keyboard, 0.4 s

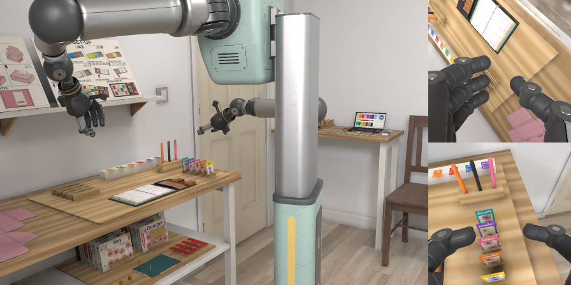R -43 297 1831, -59 53 61, 72 0 69, 48, tips 0 -34 129, 23 103 129, 0 32 131, -23 100 131. L -380 180 1262, 16 79 59, -7 60 -79, 22, tips 0 21 145, 23 -19 146, 0 -19 146, -23 -19 147. Base. Camera 1300, -1 19 98, 100 3 0

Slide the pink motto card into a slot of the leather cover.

B 4 -38 7.1
